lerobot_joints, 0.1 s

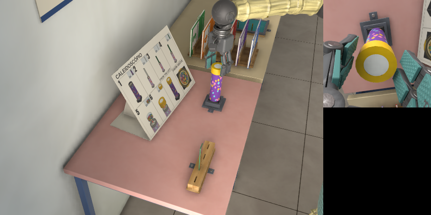R joints 129 72 65 117 -75 -96 -17, 601 -407 190, 0 0 -100, 86 -51 0, 64. Torso joints 492. Camera 460 725 964, 24 -71 -66, -95 -31 -1
{"j1.pos": 128.7, "j2.pos": 72.1, "j3.pos": 64.7, "j4.pos": 117.1, "j5.pos": -74.7, "j6.pos": -95.5, "j7.pos": -16.6, "grip.pos": 57, "t1.pos": 492.2}

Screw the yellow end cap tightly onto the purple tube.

{"j1.pos": 127.1, "j2.pos": 72.4, "j3.pos": 66.6, "j4.pos": 116.9, "j5.pos": -75.0, "j6.pos": -96.1, "j7.pos": -41.8, "grip.pos": 57, "t1.pos": 492.5}
